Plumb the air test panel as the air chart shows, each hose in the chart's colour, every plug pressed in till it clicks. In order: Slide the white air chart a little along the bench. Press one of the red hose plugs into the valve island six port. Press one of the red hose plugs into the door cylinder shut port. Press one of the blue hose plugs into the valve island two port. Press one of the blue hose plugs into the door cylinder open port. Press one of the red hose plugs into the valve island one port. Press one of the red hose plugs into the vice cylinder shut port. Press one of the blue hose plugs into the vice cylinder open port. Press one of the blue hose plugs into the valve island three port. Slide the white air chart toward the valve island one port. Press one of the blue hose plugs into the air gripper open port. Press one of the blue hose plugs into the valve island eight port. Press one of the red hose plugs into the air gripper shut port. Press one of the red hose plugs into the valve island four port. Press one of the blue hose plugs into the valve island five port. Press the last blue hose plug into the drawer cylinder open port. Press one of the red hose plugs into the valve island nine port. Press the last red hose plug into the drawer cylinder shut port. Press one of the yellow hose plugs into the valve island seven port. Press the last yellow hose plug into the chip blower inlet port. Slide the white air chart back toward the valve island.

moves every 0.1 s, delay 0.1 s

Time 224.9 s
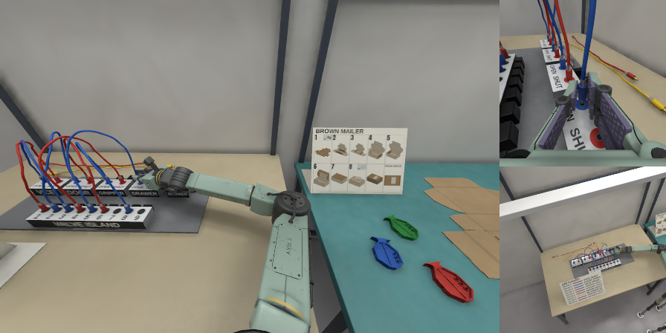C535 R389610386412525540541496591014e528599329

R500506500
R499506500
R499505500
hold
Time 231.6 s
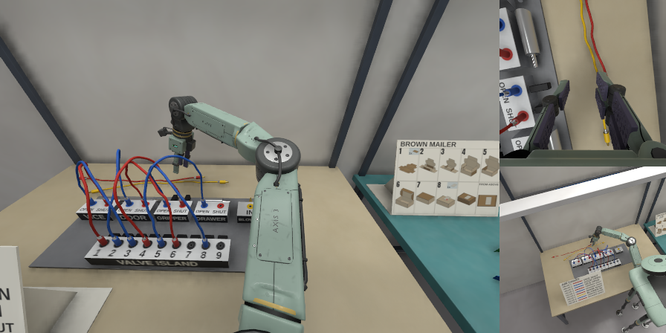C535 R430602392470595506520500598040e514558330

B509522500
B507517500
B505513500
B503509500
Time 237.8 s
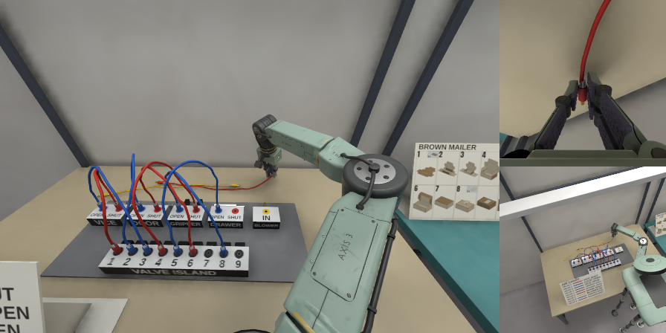C535 R531619403517596524419500559014e561558305

R559501485497483502500
R558501480495483502500
R553499473493484502500
R550499465491485503500
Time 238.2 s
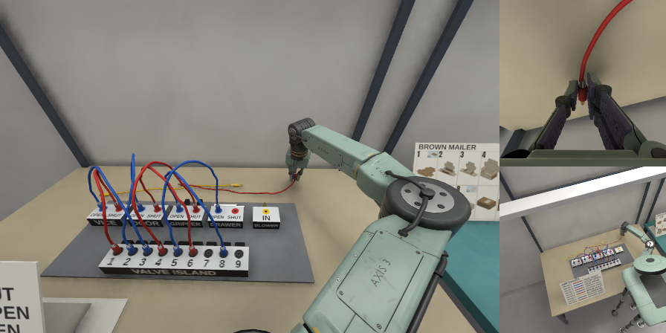C535 R555620395509597522407500537014e573562293

R541497457489488503500
R532496449487491503500
R516494444484496504500
R503493440481501505500
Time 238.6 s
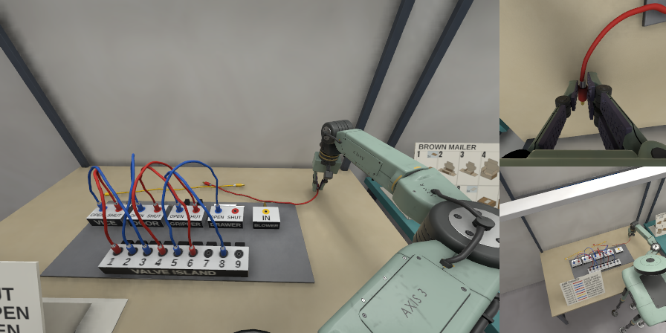C535 R571618376501600507402500522014e580561280

R486492442479506505500
R473491444477510506500e498485492
R463489452477513507500e496487498
R457488457478516508500
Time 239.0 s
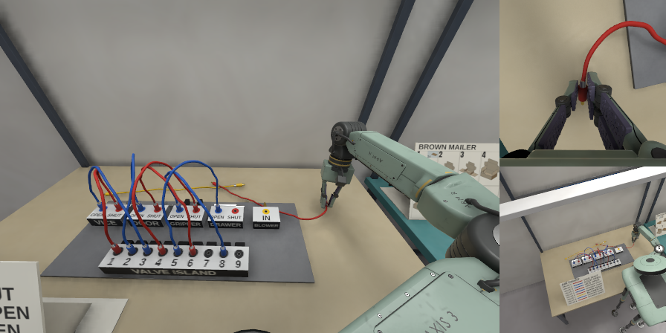C535 R565615352492597478405499531014e580556275

R452487462478518510500
R450487467479518511500
R448486471479519512500e501503500
R449486474480519513500e502502496
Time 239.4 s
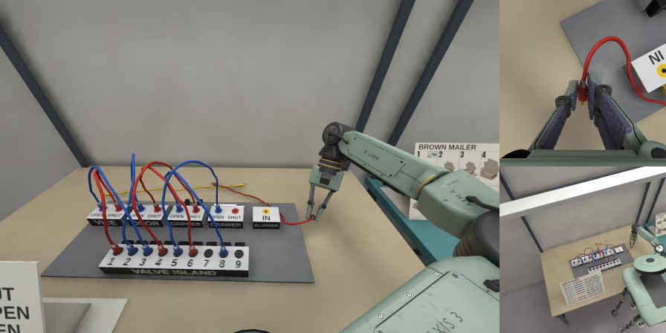C535 R545609336471585456416500554014e580556275

R449486476482519515500e504503492
R448486477483519516500e507507487
R448487478484519517500e510512483
R448488478485519519500e512516477
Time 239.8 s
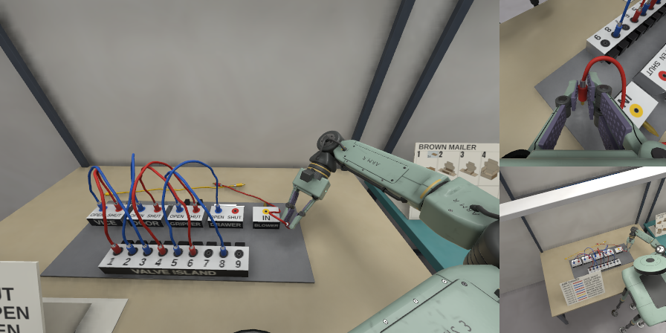C535 R523604326442563449434500575014e583558269

R452491479487518518500e512518475
R457495481489517517500e511520475
R464501484492514514500e510522476
R468506486493512513500e508524481
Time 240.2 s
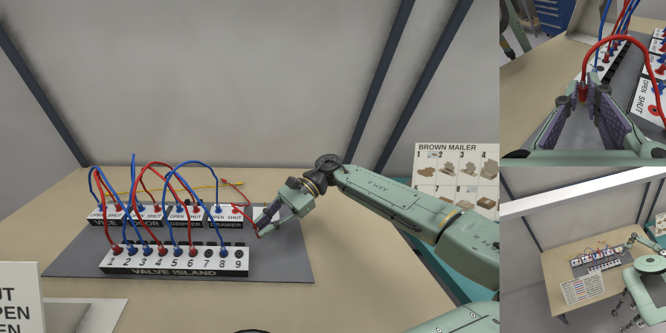C535 R504601317417537458454500589014e588566259

R477511490495508509500e506521487
R486515494497505505500e504516493
R494511498e502508497
R498504499
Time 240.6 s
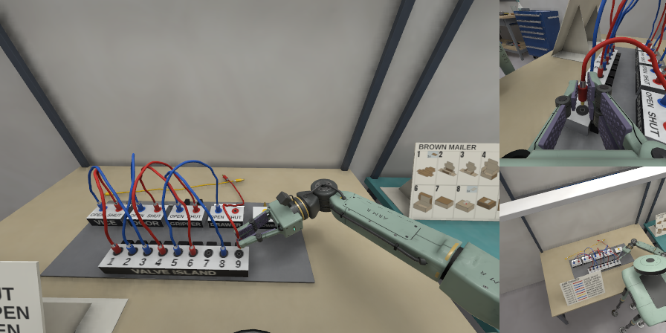C535 R496606314410525465464500593014e590573255

R499500500500500500500
hold
R500500500
hold
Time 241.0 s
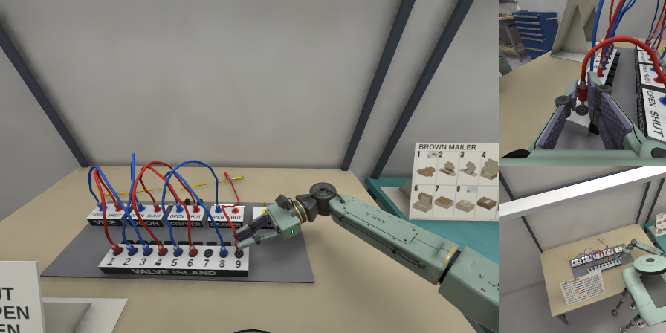C535 R496606314410525465464500593014e590573255

hold
R500505500499500501500
R501509499499500502500
R501509500
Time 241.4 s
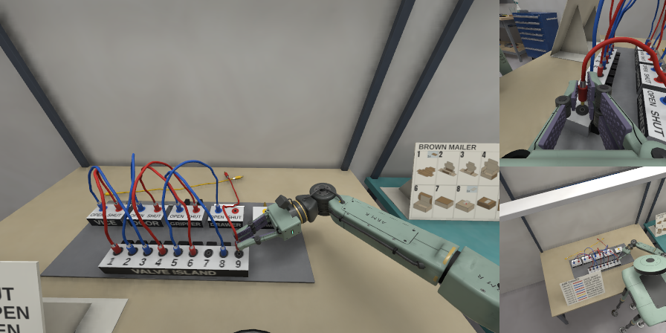C535 R496607314409524465464500593014e590575255

R500507500
R500506500
R500507500
R500509500
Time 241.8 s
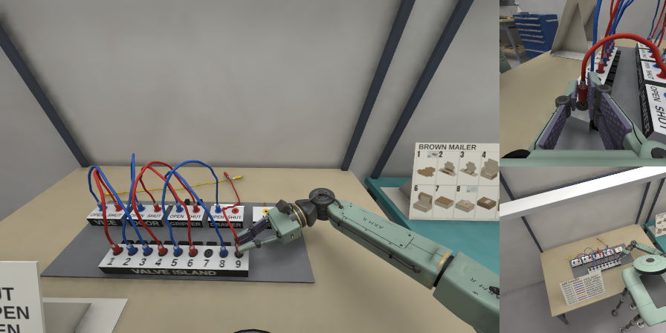C535 R496610313409523465464500593014e590577256

R500510500
R500512500e500501502
R500512500
R500513500
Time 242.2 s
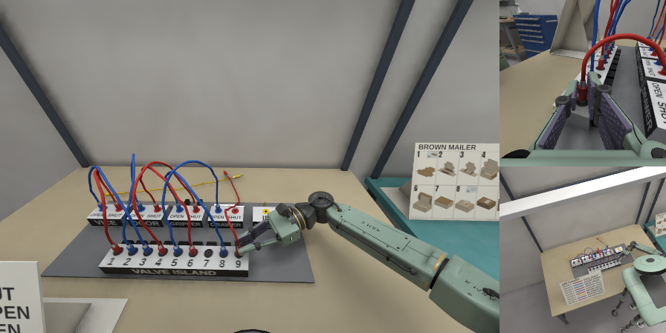C535 R496613314409521465464500593014e590579257

R500512499
hold
hold
hold
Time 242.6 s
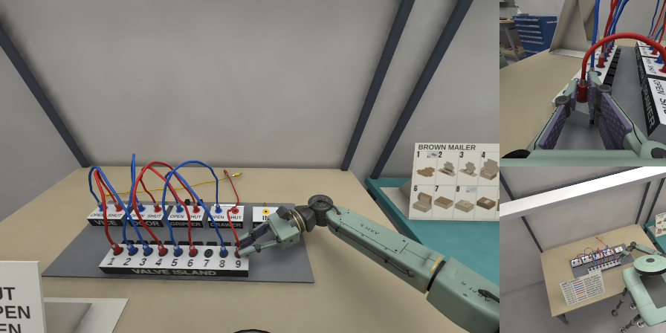C535 R496614314408520465464499593014e590580256

hold
R500504500
R500501499500500497510
R500500499
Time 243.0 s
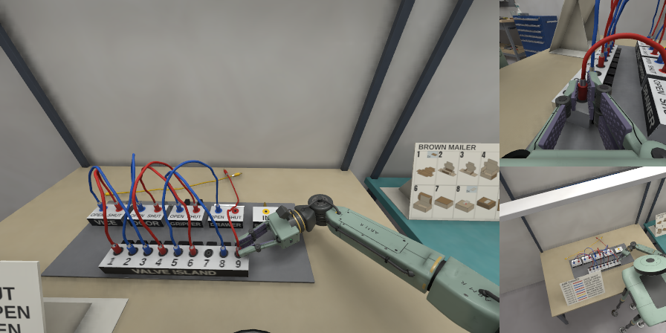C535 R496614313409521465464499593015e590580256

hold
hold
R501499502500499499500
R512495507500498498500
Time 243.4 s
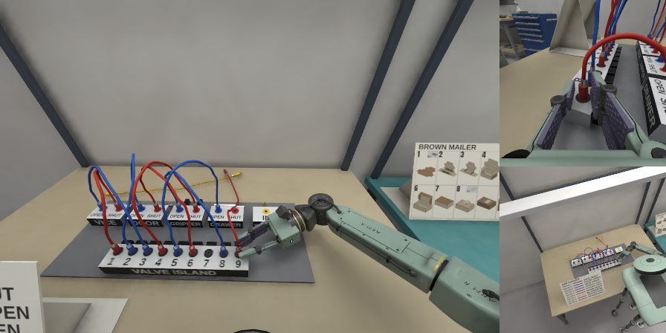C535 R496614314409523465464500593024e590579256

R523490514501497496500e498486507
R528485522504493491500e493475522
R526481529507487486500e487467538
R517482531509484483500e482465545
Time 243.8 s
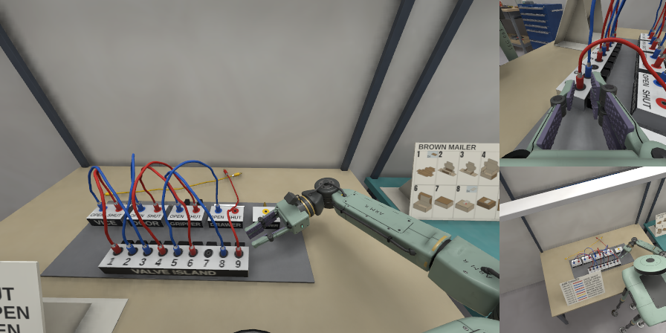C535 R507608322417536457454500589024e587569265

R507485529511483482516e478467545
R501486528513482482500e475470543
R497486528514482483500e472470540
R496488528515482484500
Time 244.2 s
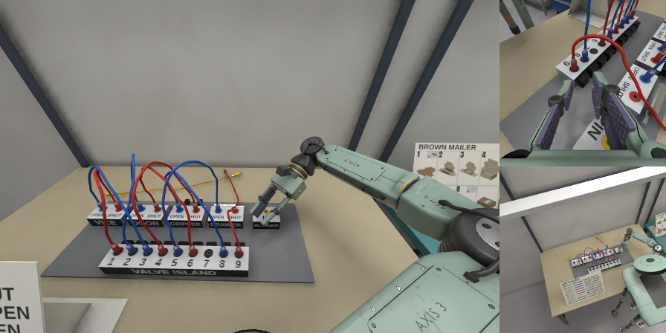C535 R508602335442562448433500575037e577556283

R496489529516481485500e474484533
R495490531517481486500e476493532
R494492532517482487500
R492494536518481489500
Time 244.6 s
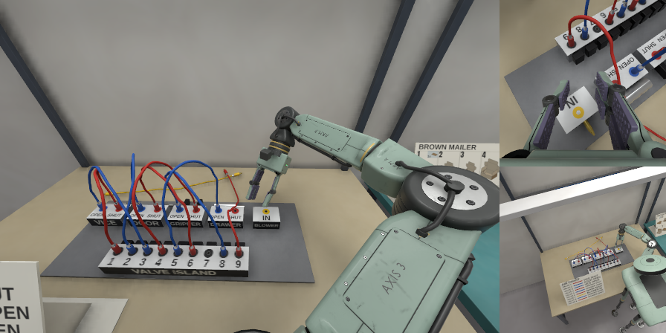C535 R507597347470583454416500554040e566551296

R489495540519480490500
R484498544518479492500
R480501547518479494500e468494526
R475505549518478495500
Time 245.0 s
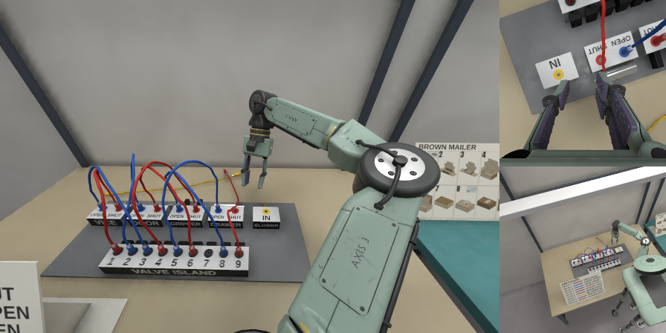C535 R500596366491595471404499527040e554548307

R472508549518477497500
R469510548517477499500
R468512547517477500500
R467513546517476501500
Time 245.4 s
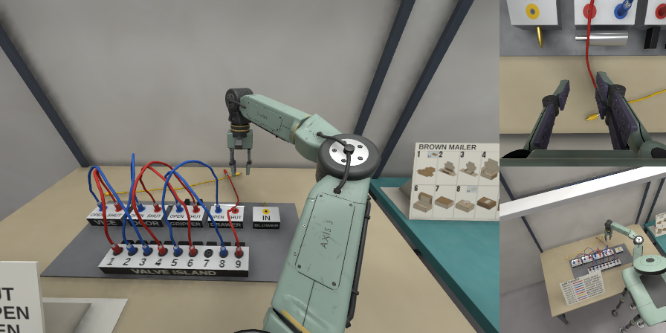C535 R488600386500600494400499493040e541551318

R469513542516477502500
R472516540514479503500
R475519538512481504500
R481523534510484504500
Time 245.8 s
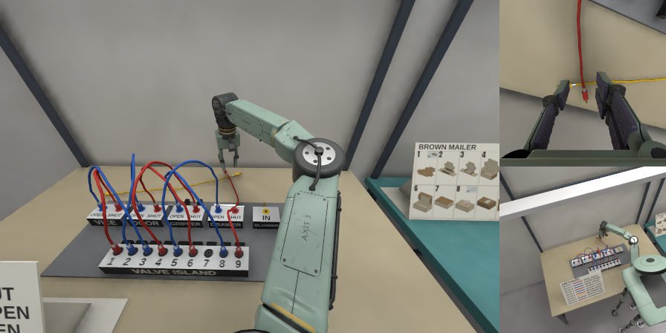C535 R476606403495599512407499463040e532558324

R487523528507489503500
R492522520505494502500
R496518513503497501500
R499511506
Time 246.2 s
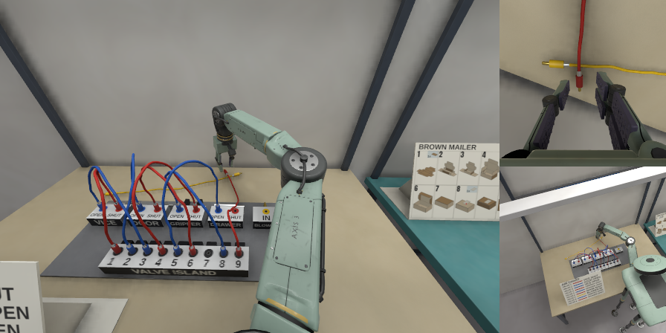C535 R472615412491598518412500453040e529564327

hold
hold
R500500500
R500501501500500500483
R500504502
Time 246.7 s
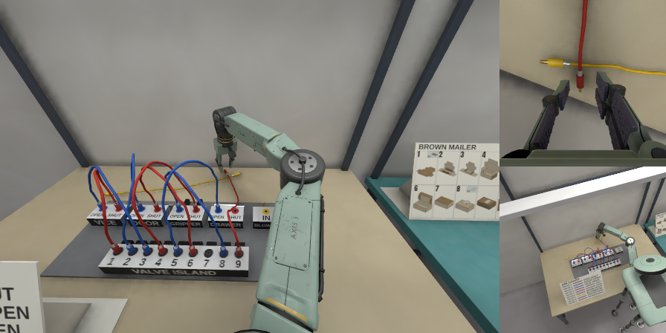C535 R472616413490598518412500453040e529565327

R501509503
R502514503
R502516503
R501516502
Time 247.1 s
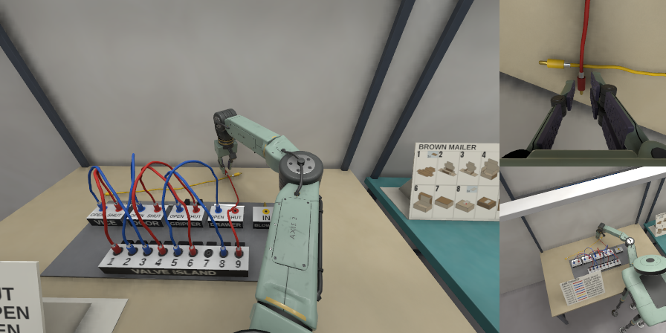C535 R472620414490598518412500453023e529567328

R500514501
R500510500
R500506500
R500503500
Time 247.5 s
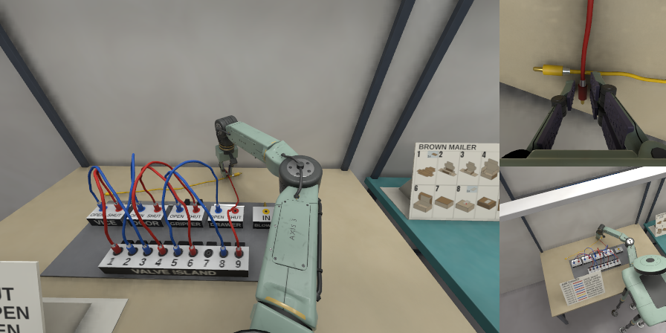C535 R472625414490598518412500453023e529569328

hold
R500502500500500500477
R500501500
hold
